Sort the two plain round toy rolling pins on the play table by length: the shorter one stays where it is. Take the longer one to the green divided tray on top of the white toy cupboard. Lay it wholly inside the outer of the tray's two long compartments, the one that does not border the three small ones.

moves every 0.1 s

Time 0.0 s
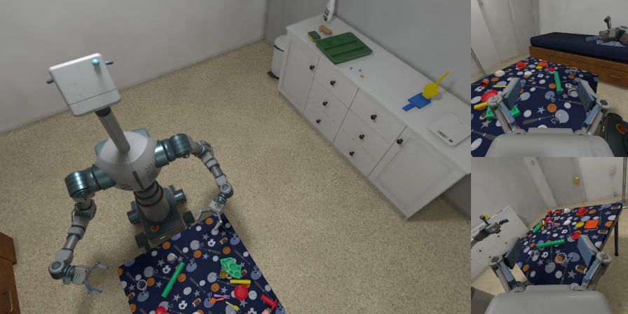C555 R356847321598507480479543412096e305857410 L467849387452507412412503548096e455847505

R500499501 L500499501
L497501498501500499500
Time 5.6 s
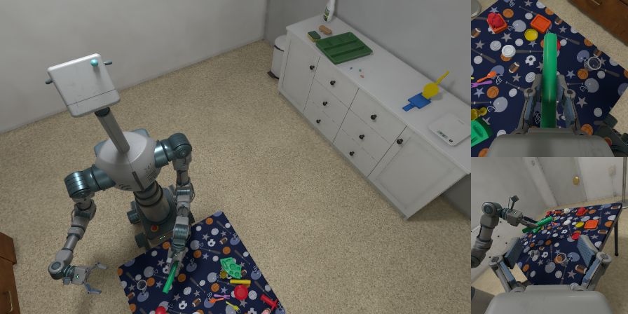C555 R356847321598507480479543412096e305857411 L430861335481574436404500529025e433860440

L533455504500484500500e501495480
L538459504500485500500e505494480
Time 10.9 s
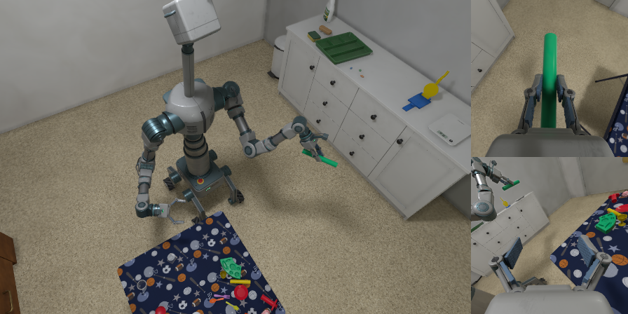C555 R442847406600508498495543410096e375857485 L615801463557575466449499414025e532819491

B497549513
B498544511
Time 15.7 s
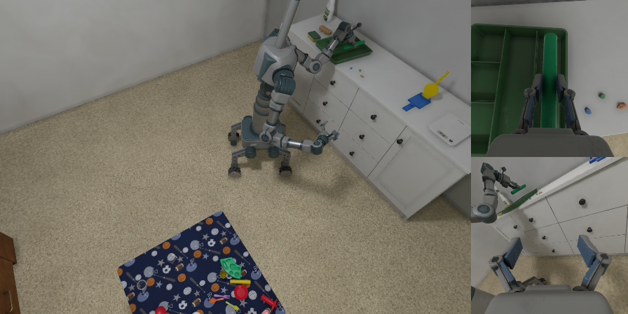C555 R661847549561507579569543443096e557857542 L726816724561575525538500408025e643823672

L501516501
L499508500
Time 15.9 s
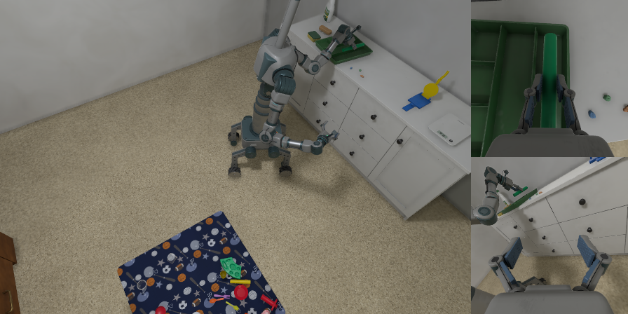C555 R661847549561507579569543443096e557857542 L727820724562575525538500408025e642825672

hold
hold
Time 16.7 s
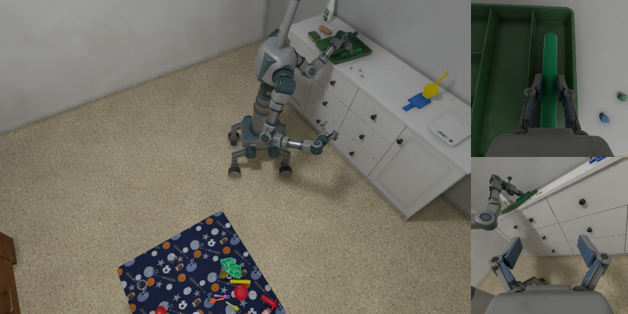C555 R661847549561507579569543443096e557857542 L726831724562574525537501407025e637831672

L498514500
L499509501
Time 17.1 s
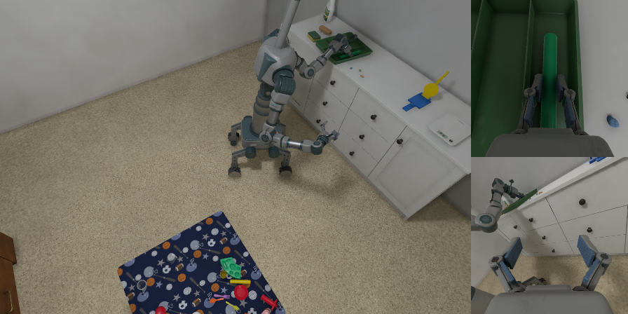C555 R661847549561507579569543443096e557857542 L726836724562574525538501407025e635833671

hold
hold
L499499501
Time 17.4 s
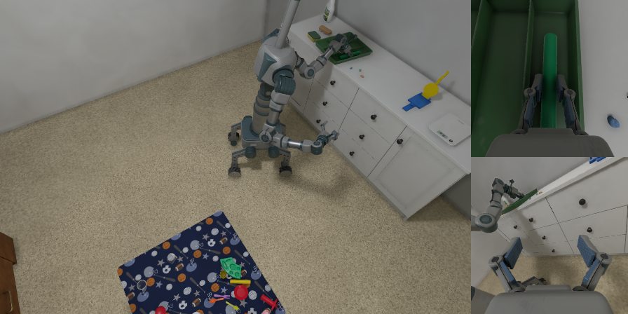C555 R661847549561507579569543443096e557857542 L726836724562574525538501407025e635833671

L499500501500500499510
L499500501500500499506
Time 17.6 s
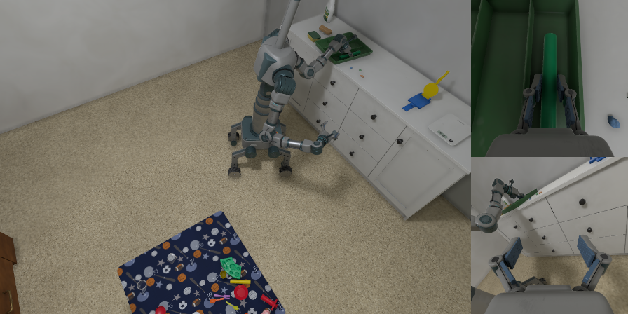C555 R661847549561507579569543443096e557857542 L726836724562574526538500407033e635833671

hold
hold
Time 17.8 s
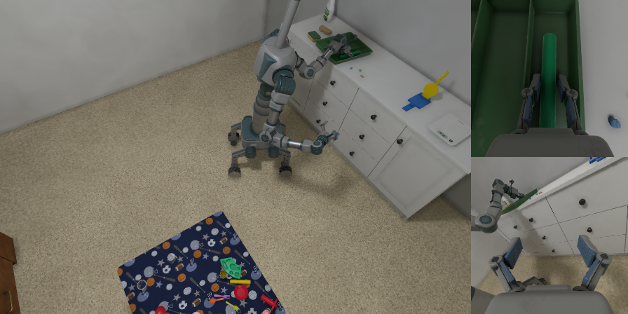C555 R661847549561507579569543443096e557857542 L726836724562574526538500407031e635833671

L499498500
L498493500
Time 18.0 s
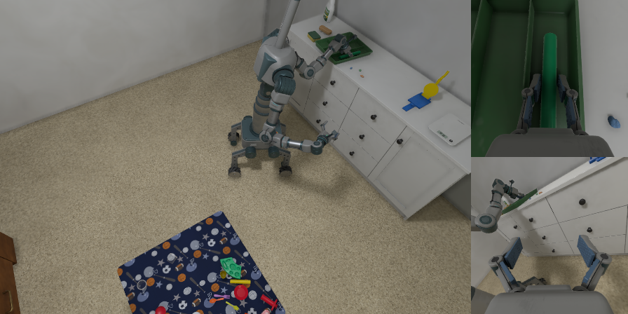C555 R661847549561507579569543443096e557857542 L726836724562574526538500407031e635833671

L497487500
L496480499
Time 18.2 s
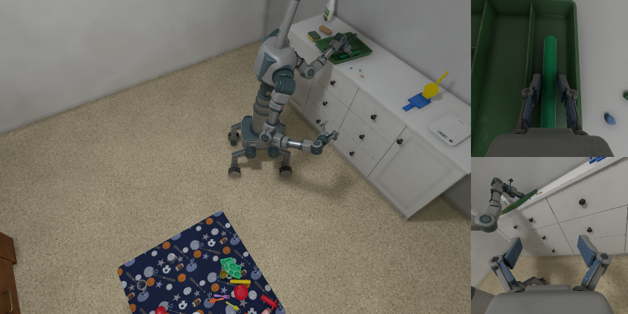C555 R661847549561507579569543443096e557857542 L725833724562574526538500407031e635833670

L495473499e508491503
L494466498e510488504
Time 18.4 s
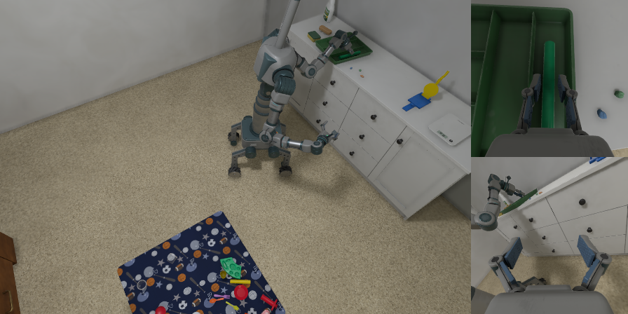C555 R661847549561507579570543443096e557857542 L725828724562574525537500407031e637831671

L491460497e512485502
L484460493
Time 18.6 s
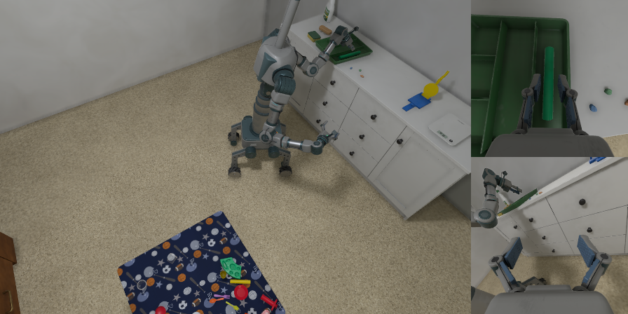C555 R661847549561507579570543443096e557857542 L722817722562574526538500407031e639828671

L478463490500500500535
L476470489
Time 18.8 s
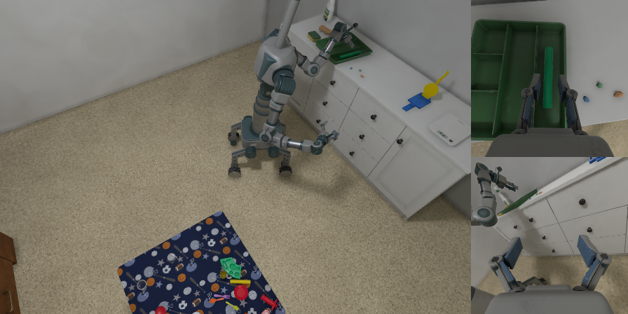C555 R661847549561507579570543443096e557857542 L717810720563574526538500407035e640826669

L477478489499500501540
L483485492499500501540
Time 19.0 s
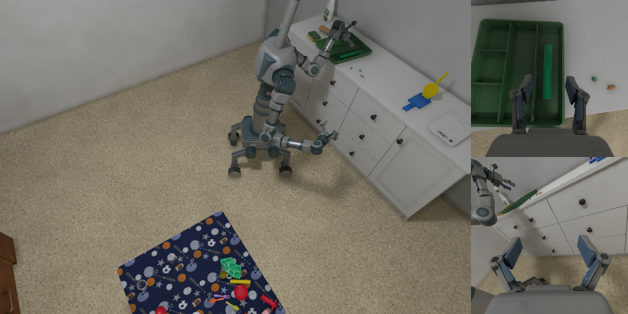C555 R661847549561507579570543443096e557857542 L712806717562574525538500407069e641825667

L488491495500500501536
L494495497
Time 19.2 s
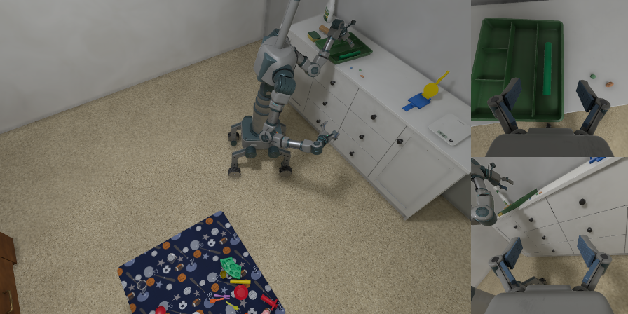C555 R661847549561507579569543443096e557857542 L710804716562574525538500407096e641824666

L498498500
L499499501
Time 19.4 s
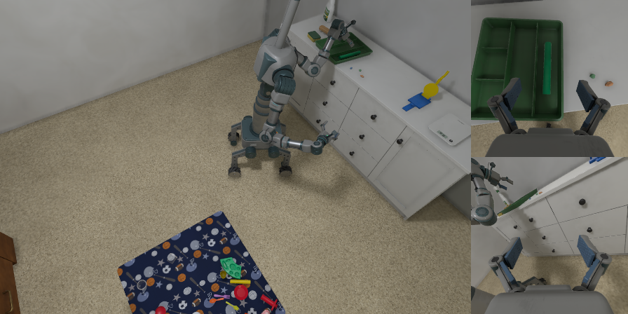C555 R661847549561507579569543443096e557857542 L710804716562574525538500407096e641824666

hold
hold
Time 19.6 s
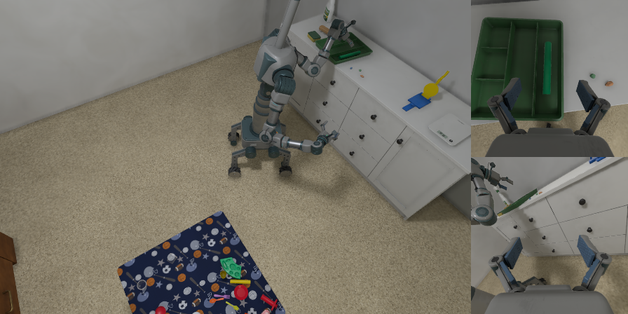C555 R661847549561507579569543443096e557857542 L710804716562574525538500407096e641824666

hold
hold
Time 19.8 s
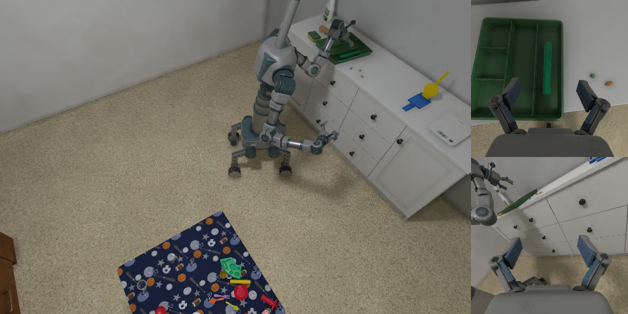C555 R661847549561507579569543443096e557857542 L710804716562574525538500407096e641824666

hold
hold
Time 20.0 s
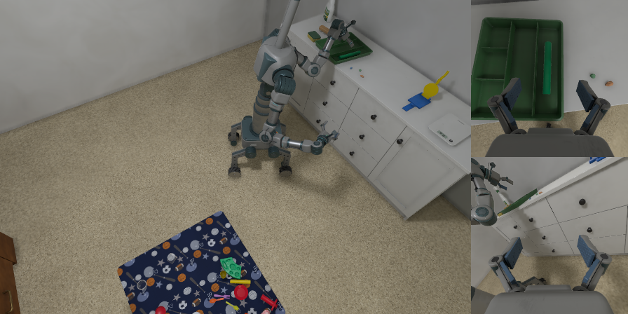C555 R661847549561507579569543443096e557857542 L710804716562574525538500407096e641824666

done
